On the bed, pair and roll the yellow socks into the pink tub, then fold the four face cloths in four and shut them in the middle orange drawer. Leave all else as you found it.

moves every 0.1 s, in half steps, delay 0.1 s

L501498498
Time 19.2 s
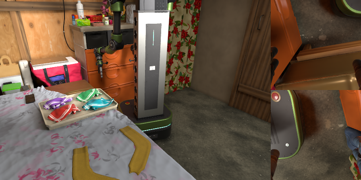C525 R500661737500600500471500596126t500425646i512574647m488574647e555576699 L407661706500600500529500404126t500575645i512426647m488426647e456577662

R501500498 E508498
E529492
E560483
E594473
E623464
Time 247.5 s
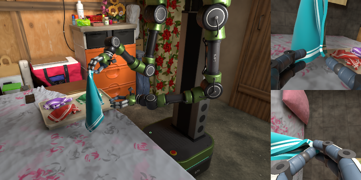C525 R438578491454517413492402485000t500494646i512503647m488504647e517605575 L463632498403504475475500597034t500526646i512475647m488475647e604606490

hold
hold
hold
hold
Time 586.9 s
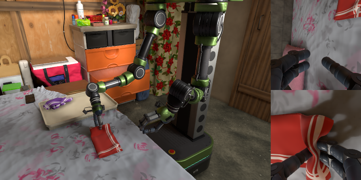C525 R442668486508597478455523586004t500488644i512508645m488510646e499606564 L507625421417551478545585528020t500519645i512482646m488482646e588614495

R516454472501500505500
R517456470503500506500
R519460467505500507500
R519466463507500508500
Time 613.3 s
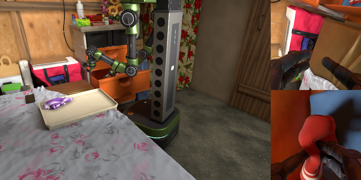C525 R417691729440578482561559553004t500486645i512507646m488507647e521608711 L389625645445552566544585471020t500519645i512482646m488482646e490614602

R525516539506504488500
R525516539506504488500m500478488
R526514538508504487500
R526514538508504487500
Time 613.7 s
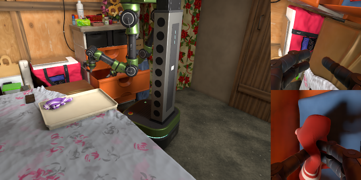C525 R421694736445582486565553554004t500486645i512507646m488507647e521608713 L389625645445552566544585471020t500519645i512482646m488482646e490614602

R528512536508504487500
R530512535508504487500
R531512537508504487500
R531512534508504487500
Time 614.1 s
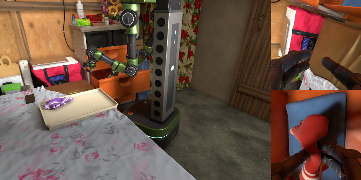C525 R425697742451587491570545555004t500486645i512508646m488507647e523608714 L389625645445552566544585471020t500519645i512482646m488482646e490614602

R533512533508504487500
R537514528510504486500
R537514525510504486500
R539514524510504483500
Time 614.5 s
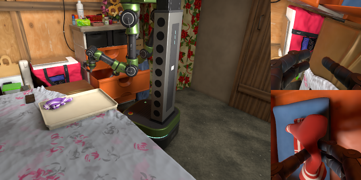C525 R431699747457590496574537556004t500486644i512508646m488507647e525609714 L389625645445552566544585471020t500519645i512482646m488482646e490614602

R539516524510504483500
R539516524510504483500
R539516524510504483500
R541516523510504483500
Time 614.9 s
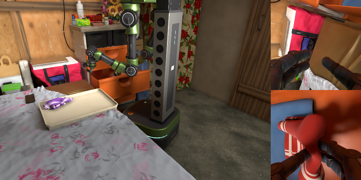C525 R437702751466594502578527556004t500486644i512508646m488507647e527610713 L389625645445552566544585471020t500519645i512482646m488482646e490614602

R539516521510506483500
R539518521510506483500
R538518522510504483500
R536518524510504483500
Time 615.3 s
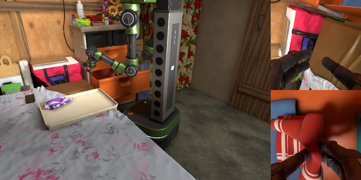C525 R444705755475596508581517556004t500487644i512508647m488508647e528610712 L389625645445552566544585471020t500519645i512482646m488482646e490614602

R536518524510504483500
R535520522510504483500
R533520519510504486500
R528516515508504487500
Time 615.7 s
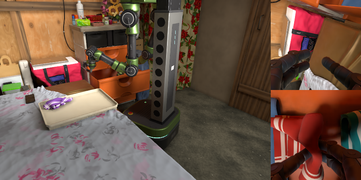C525 R449708759484598514583506555004t500487644i512509647m488508647e529610712 L389625645445552566544585471020t500519645i512482646m488482646e490614602

R522512511508504490500
hold
hold
R503500500
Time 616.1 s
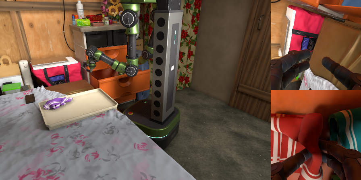C525 R453711761489598517585500553004t500487644i512509647m488508647e529610712 L389625645445552566544585471020t500519645i512482646m488482646e490614602

hold
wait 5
R501496502t500521490i500483491m500482490
R504494502498500501500t500503498i500501497m500500497
R505492504t500484501i500519499m500520499
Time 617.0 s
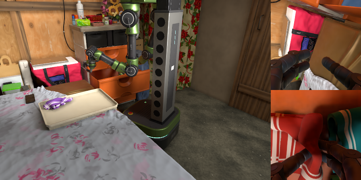C525 R453710761489598518585500553004t500487644i512509647m488509647e529610712 L389625645445552566544585471020t500519645i512482646m488482646e490614602

R507490503498498501500t500478502i500523500m500522500
R504488502500498503500t500475502i500525500m500525499
R503488500t500486501i500514500m500515500
R503488500500500503500t500496500i500505500m500506500
